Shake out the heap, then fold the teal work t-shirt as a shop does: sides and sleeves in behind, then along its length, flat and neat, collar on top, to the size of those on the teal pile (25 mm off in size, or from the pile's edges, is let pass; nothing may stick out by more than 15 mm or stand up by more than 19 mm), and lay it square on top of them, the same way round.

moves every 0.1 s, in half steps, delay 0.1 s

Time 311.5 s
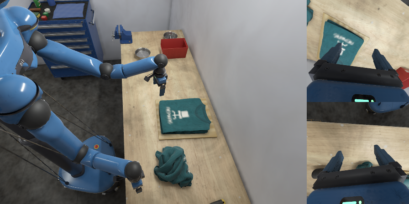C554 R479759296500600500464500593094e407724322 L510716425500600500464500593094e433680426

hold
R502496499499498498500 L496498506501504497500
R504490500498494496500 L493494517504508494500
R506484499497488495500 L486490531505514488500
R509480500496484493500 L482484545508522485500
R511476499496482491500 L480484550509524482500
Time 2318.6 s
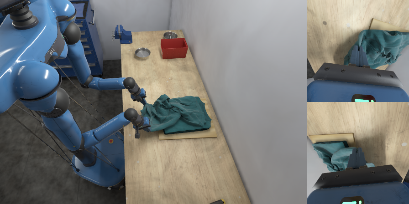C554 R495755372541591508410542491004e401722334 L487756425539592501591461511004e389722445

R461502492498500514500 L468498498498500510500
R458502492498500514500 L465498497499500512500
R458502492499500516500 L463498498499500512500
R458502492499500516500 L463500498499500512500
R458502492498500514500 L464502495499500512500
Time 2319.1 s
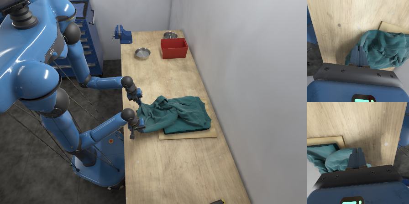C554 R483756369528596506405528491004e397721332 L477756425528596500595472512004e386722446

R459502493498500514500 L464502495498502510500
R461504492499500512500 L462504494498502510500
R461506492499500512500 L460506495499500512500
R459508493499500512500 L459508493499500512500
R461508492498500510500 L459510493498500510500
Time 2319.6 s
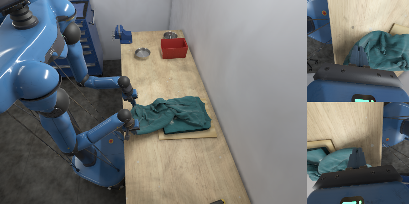C554 R473757367518598505402518491004e394721330 L467757423520598499597480511004e383721447

R461510492498498510500 L461510492500500509500
R461510492500498509500 L461508492500500509500
R461508492500500509500 L461508492498500510500
R462508494500500509500 L461510492497502508500
R466508494499500507500 L466510494499502507500
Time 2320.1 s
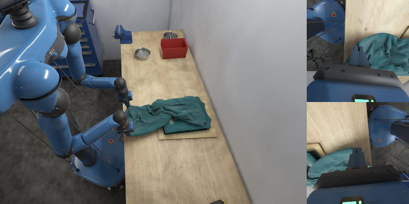C554 R462759365510599505401510490004e388719327 L457760421512599498599489511004e378721450

R473506495498500505500 L473506495499500507500
R483504497500500504500 L483504497
R493502499
hold
hold
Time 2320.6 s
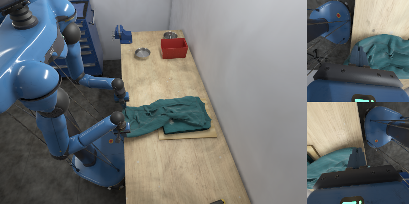C554 R457761365506600505401507490004e385718325 L451761420508600497599492511004e374720451

hold
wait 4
R495500498499500503500 L493500499501500502500
R487502495 L486500498500500504500
R479504493498500505500 L478502495500500504500
R474506493498500505500 L473504495499500507500
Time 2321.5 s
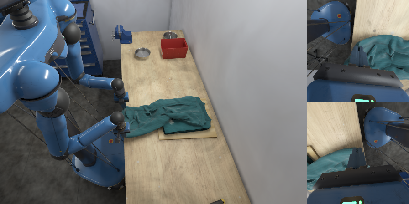C554 R455761364505600504401505490004e383717324 L450761420506600497599494511004e374720452

R472508493499500507500 L473506495499500507500
R474508493499500507500 L473508495499500507500
R474510493499500507500 L473510495499500507500
R473512495499500507500 L473512495499500507500
R473514495 L473514495501500506500
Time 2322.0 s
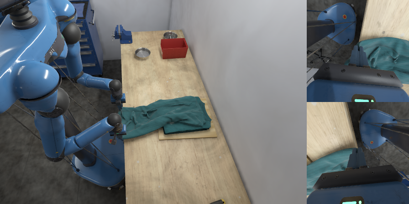C554 R449763362500600503401500490004e380716322 L443763419501600497599500511004e371719454

R473516495500500504500 L473516495501502506500
R478518495499500507500 L478518495498500505500
R485520496 L485520496498500505500
R493520499500500504500 L493522499
R498522501 L500522500
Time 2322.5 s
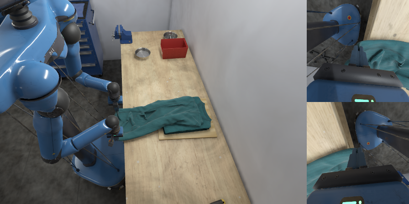C554 R443768361495600502401495490004e377715319 L437768418496600496599505511004e369718456

R502526499 L500524500
R502526499 L502526499
R500522500 L502522499
R500516500 L503516501
R502508499
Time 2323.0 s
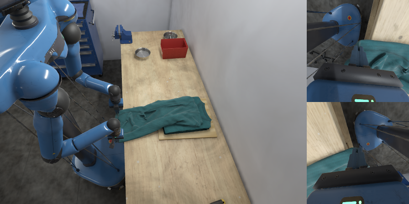C554 R443775361494600503401494490004e378715319 L437775417495600496599505510004e369718456

L500502500
hold
hold
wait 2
R498500501499498498510 L500500500500500500510
R498502501499498498515 L500502500500500500515
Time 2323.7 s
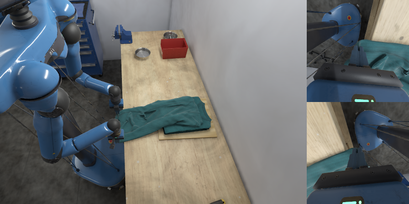C554 R443776361494600503401494490004e378715320 L437776418495600496599505510004e369718456

R498504501
R498504501500500500525 L498502501500500500526
R498500501
R496498500502500499515 L496500500500500500523
R493496499 L493498499
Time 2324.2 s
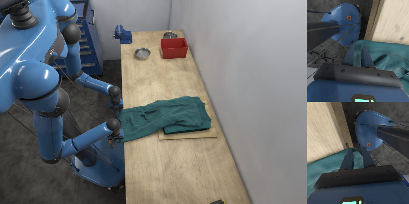C554 R443776361495600502401495489029e377714319 L437776418495600496599505510030e369718457

R493494499 L493494499
R496486500 L496484500499500498500
R499474498501500497505 L498474501500500496505
R501470497500500496500 L501470502
R499470498500500496500 L501468502500500496500
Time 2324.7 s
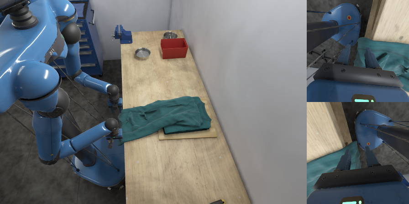C554 R442772361497600503401497489044e375713317 L436772418497600496599503510045e367717458

R500468500500500496500 L499468503500500496500
R502470499500500496500 L499472503501500497500
R500482500 L501484502501500497500
R500496500500500500503 L500494500499500498503
L500500500500500500500
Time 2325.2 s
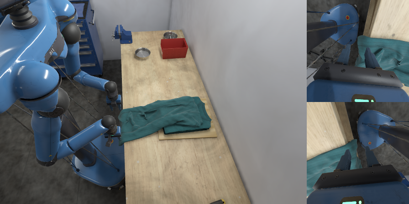C554 R442766361500600503401501489044e374713315 L436766418501600496599500510045e366717459

R500500500
hold
hold
hold
hold
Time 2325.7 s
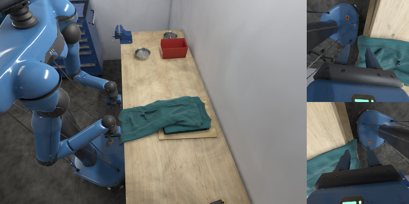C554 R442766361500600503401500489047e375713316 L436766418501600497599500510048e366717459

hold
hold
hold
hold
hold
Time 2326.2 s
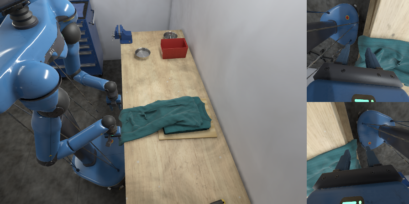C554 R442766361500600503401500489047e375713316 L436766418501600496599500510048e366717459

hold
hold
hold
R512486501502500495503 L510486502500498496503
R526470503502500490508 L520470504500498491508
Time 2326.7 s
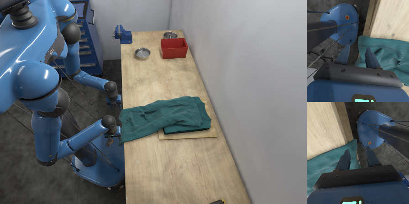C554 R442765361500600503401501489047e375713316 L436765418501600497599499511048e366717459

R540456505503500488500 L534456506500498487500
R550446507506498484513 L545446509500496482509
R558444510506498481500 L552444510499496480500
R561444510504500480506 L554444511501496479506
R561446510504500480500 L557446512501496479500
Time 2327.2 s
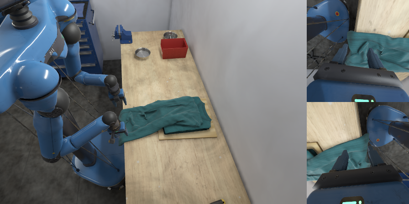C554 R455752363515599508402516488066e377715320 L447752420516599496598484514066e368718456

R563450510504498480505 L557450512499496480505
R564452509505500482500 L558452514500498482500
R565454511504502485505 L561454515503498483505
R566456512501500484500 L565456515504498485500
R567458514501500484505 L568458516502500486506
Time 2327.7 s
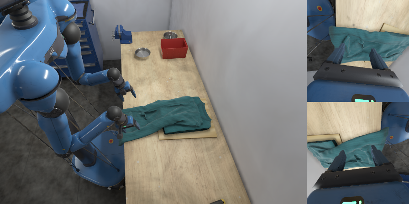C554 R472738365531594511406532489076e388719328 L463739424533594498593468516077e376720450

R570460515502502486500 L570460517502500486500
R568462516502502486503 L569462518504498485500
R555470513501500488500 L556470515503498488500
R540480509502500490500 L541480511502500490500
R521488506 L522488505
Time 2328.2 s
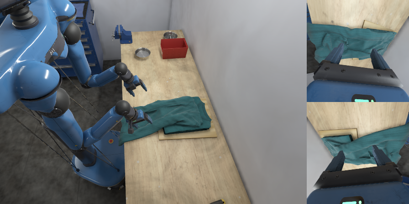C554 R489729369543590512411544490084e403722335 L481729429544590500589456516083e390722445

L505496502499498498503
hold
L497500499500500500500
hold
hold
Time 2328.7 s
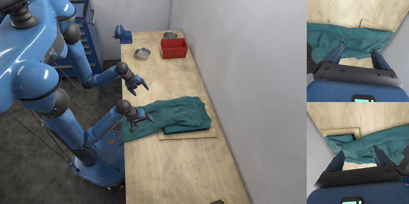C554 R491728370544589513411545491084e405722336 L482728429546589500588455516086e392722444

hold
R519500502 L517500503
R538502506 L538502506
R561504510 L561504510
R580506514 L577506512501498497500
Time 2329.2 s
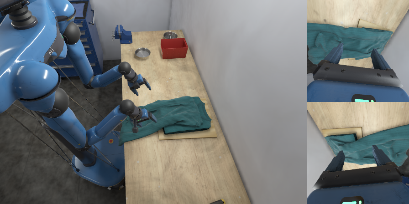C554 R496728371544589513411545491084e409722338 L488728430546589500588455516086e396722443

R588506515499498498500 L584506512
R585506514 L584504512
R583504515 L582502513
R581504516 L579504512
R583504515 L581504512501498497500
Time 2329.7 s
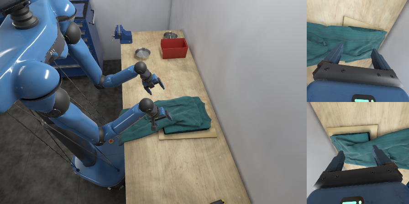C554 R522730375544589513412546490084e431719345 L513730434546589501587454517086e417719441

R583504515501498497500 L582504513
R585504514 L584504512
R582504513 L581504512
R566504512 L564502509
R546502509 L544500508
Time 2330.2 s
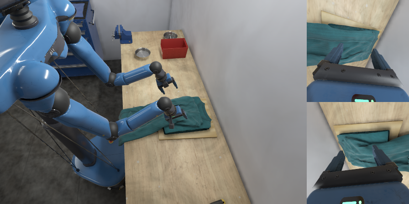C554 R543732379545588513412546489084e445713349 L533732437547588502587454517086e432713441

R522500505 L521500503501498497500
hold
hold
hold
R497504504503506501500 L500502500500500500496
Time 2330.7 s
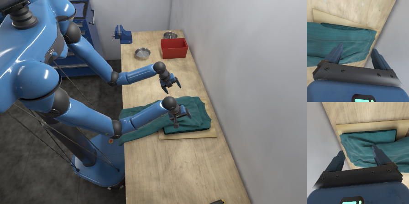C554 R547732380545588514412547489084e450711350 L537732438548588502586453518086e436711441

R499508507506512504494 L503506501498502501490
R499514512512520505500 L503512501499502503500
R495516513514528506491 L502514504501500502483
R494518514515530508500 L501512502501500502500
R495516513515530508492 L499514503499500503494
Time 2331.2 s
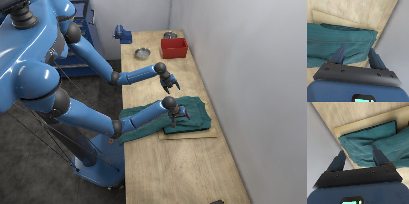C554 R547735382544589514410543509075e450711351 L538735438546589502587454518069e436711441

R496516511517530507500 L501514502499500503500
R496518511517530507496 L501516502501500502494
R497520512515530508500 L500516500501500502500
R497518512515528508496 L500516500500500504493
R496516511515528508500 L501516502
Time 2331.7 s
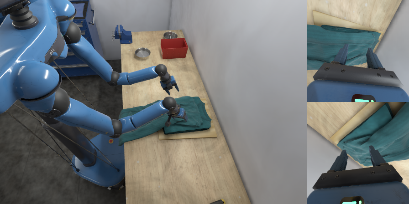C554 R546741386541590515414532541063e449711352 L538739438544590502588456517050e436711442

R495516509515530508497 L501516502501500502494
R497516508514530506500 L498518501501500502500
R497518508514530506496 L497516499499500503493
R497518508515530508500 L498518501
R499516507515530508500 L500518500501500502492
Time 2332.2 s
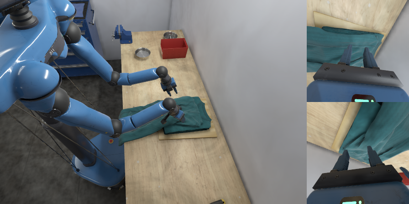C554 R545746388539591517428518567056e449711352 L538744439542591502589459518036e436711442

R499514507515530508500 L500518500
R499514507515530508496 L499518498500500500492
R501514506515530508500 L497518499
R501514506515528508500 L499518498500502500492
R500514504515528508500 L499518498
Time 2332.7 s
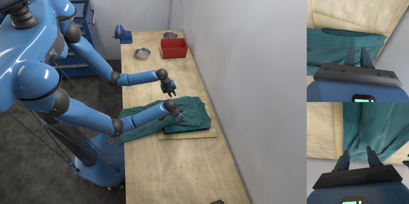C554 R545750390537591519450502587052e449711352 L538749438541591502590459517014e436711442

R500514504515530508496 L497520499500500500495
R500516504513530509500 L497520499
R500518504513530509500 L497524499500500500495
R500522504512524507500 L499526498
R499528503509518505500 L499528498
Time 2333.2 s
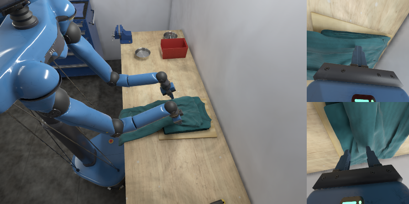C554 R545755392535591521477486596048e450710352 L538755438541591502590459517000e435712442

R498536501505510502500 L500534500
R498542501 L500538500
R498538501 L500532500
R498530501500500500500 L498524501
R500516500 L498512501
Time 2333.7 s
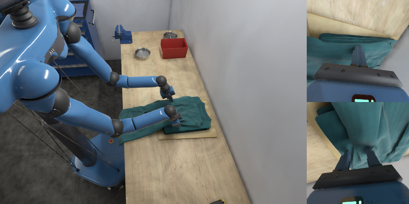C554 R545765392534591522483483597048e449711352 L538764438541591502590459517000e434712442

hold
hold
hold
R500500500500500500491 L502502499
R500500500500500500483 L502504499
R501500502 L500504500
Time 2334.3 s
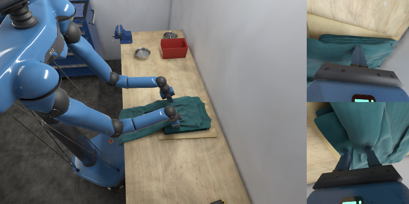C554 R545766392534591523483483597048e449711352 L538765438541591502590459517000e434712442

R500500504500500500475
R499498507
R500498509498500501476 L500502500
R500498509
R499500507500500500494
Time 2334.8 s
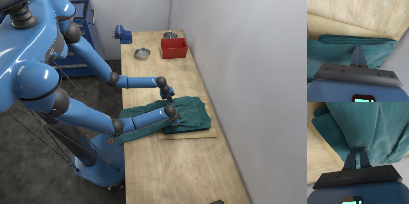C554 R545765393534591522483483597015e450710353 L538766438541591502590459517000e434712442

R499500507
R499500507500500500495
R500498509
R500498509
R499500507
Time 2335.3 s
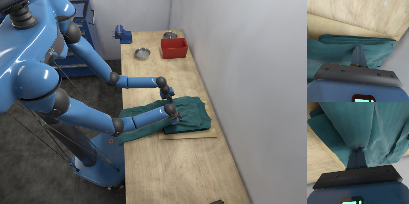C554 R545765395534591522483483597004e450710354 L538766438541591502590459517000e434712442

R499500507
hold
hold
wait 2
R502494499
R502488499
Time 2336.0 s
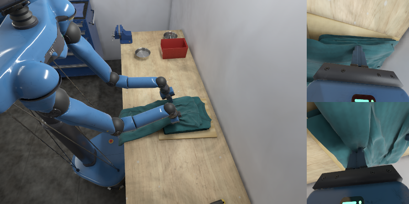C554 R544765397534591522483483597004e450710354 L538766438541591502590459517000e434712442

R501484497
R502482495500502500500
R502488490
R503494488
R503498483
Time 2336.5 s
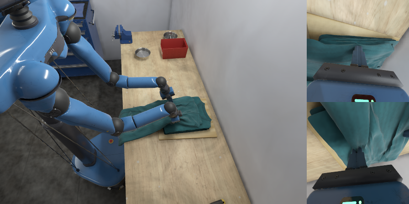C554 R545761395534591522484483597004e450710354 L538766438541591502590459517000e434712442

R503498479
R502500477
R505500478
R505500478
R504500480
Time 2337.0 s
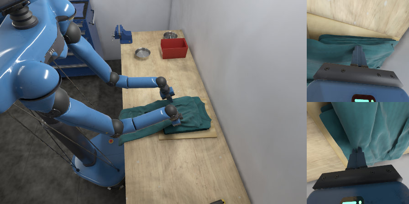C554 R546761390534591522484483597004e450711351 L538766438541591502590459517000e434712442

R502504481
R502506481
R504506485
R504504489
hold
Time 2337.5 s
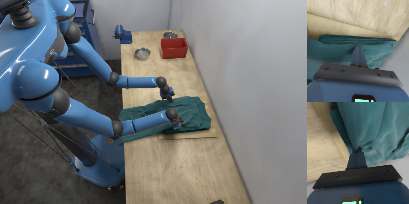C554 R547762385534591522484483597004e450711350 L538766438541591502590459517000e434712442

R499500498
hold
hold
R500502496
R501504493
R502506490
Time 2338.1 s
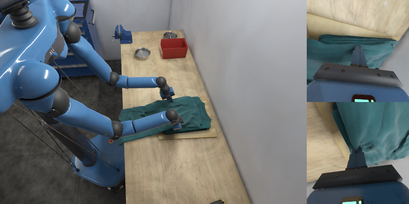C554 R547763384534591522484483597004e450711349 L538766438541591502590459517000e434712442

R502506490
R500506491502500499500
R500506491
R501506493
R500508496
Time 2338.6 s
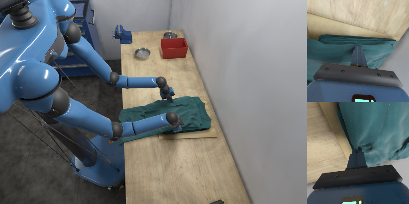C554 R547764381535591523484482597004e449712348 L538766438541591502590459517000e434712442

R500510496
R500510496498500501510
R499508494498500501505
R499508494498500501514
R499506494
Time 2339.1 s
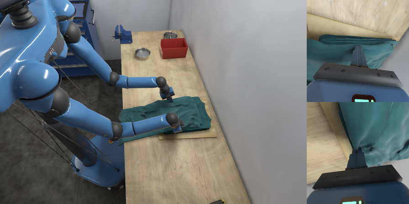C554 R547765381535591523483482597004e449712348 L538766438541591502590459517000e434712442

R498506492498500501519
R501500493
R500498496500500500514
R501496497
R501496497
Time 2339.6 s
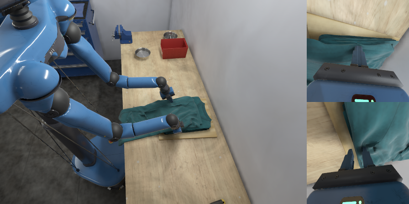C554 R547766379535591523484482597028e449712347 L538766438541591502590459517000e434712442

hold
hold
hold
R499484498 L500486500
R500468496500500500505 L500468500
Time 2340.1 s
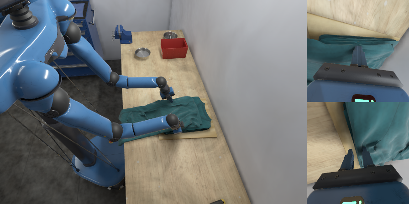C554 R547765379535591522484482597028e449712347 L538766438541591502590459517000e434712442

R499456494498498501500 L500454500500498500500
R500450496498496501510 L501446502500498500510
R499456498494488496500 L503454501500500500509
R500464500488478493514 L501466502500500500515
R498470501487472491500 L501474502
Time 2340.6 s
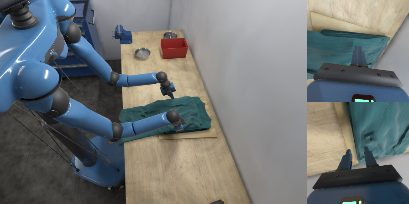C554 R547754377535591521477486596042e450711347 L538754438541591502590459517000e435712442

R497472504487470491505 L501476502501500497519
R497478504485470492500 L500478500
R497478504487470491505 L500480500501500497519
R497478504486472489500 L501482502
R497482504486472489505 L500484500499500498508
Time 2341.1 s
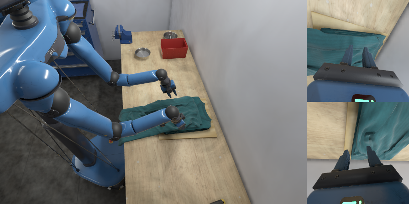C554 R547746378537591520450502586052e450711348 L538748439543590503589457517031e435712442

R497484504487472491500 L500484500
R498484501485472492503 L501484502499500498506
R498482501485470492500 L501482502
R499482503486470494504 L500482500502500499506
R501484502486472494500 L499484498
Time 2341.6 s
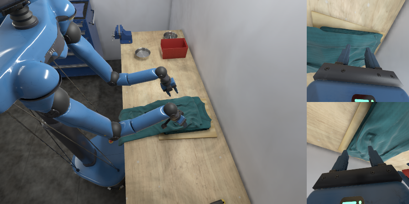C554 R546742379540590518429518568064e449712348 L538743439544590502588456517051e435711442

R501484502485472492504 L499484498499500498506
R501482502485470492500 L499482498
R501484502486470494503 L498482501499498498506
R501486502486472494500 L500484500
R500486500483472493504 L499484498499500498507
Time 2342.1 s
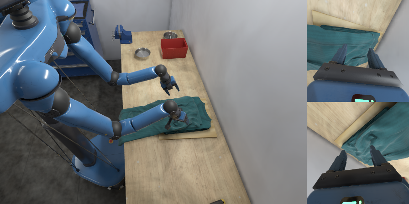C554 R546738379541590516415531542071e450711349 L538739439545589502587455518063e436711442

R500484500483472493500 L499484498
R501486502486472494504 L497486499500500500506
R501488502486472494500 L497486499
R503488501485470492503 L498486496499500498506
R503488501485470492500 L498486496
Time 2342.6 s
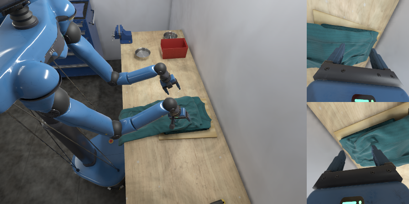C554 R547734380543589514410542512082e450711350 L538735438546589502587454518082e436711442

R503490501486472494500 L497488499499500498503
R500492500488478495500 L499490498
R500494500491484495500 L499492498
hold
R500500500500498500503
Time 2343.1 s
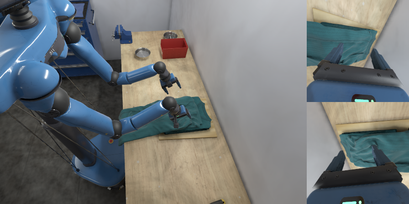C554 R547732380545588514412547488082e450711350 L538732438547588501587453519085e436711441

hold
hold
hold
hold
hold
R500510504498500501486
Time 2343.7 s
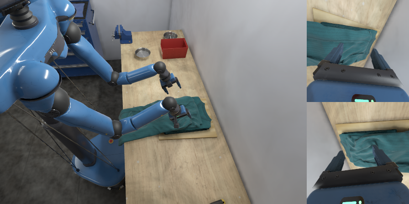C554 R547732380545588514412547488085e450711350 L538732438547588501587453519085e436711441

R500526509497500504461
R497540512496500506500
R498552514495500507460
R498556514495500509460
R497556512495500509460
